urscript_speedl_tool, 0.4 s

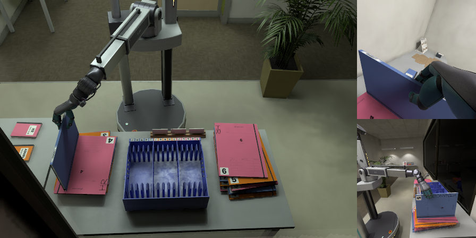R -511 1066 849, -7 91 -40, -97 -16 -17, 20, tips 15 31 122, 21 65 123, 4 65 123, -12 66 120, -28 68 107. Base. Camera 1359, 2 76 65, 100 -3 0

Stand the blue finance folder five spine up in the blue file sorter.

speedl(in_tool([0.074, 0.005, 0.031, -0.04, -0.06, -0.08]), a=5)
rq_move(200)
set_thumb([0.000, 0.000, 0.000])
set_index([0.000, 0.000, 0.000])
set_middle([0.000, 0.000, 0.000])
set_ring([0.000, 0.000, 0.000])
set_little([0.000, 0.000, 0.000])
set_base([0.000, 0.000, 0.000])
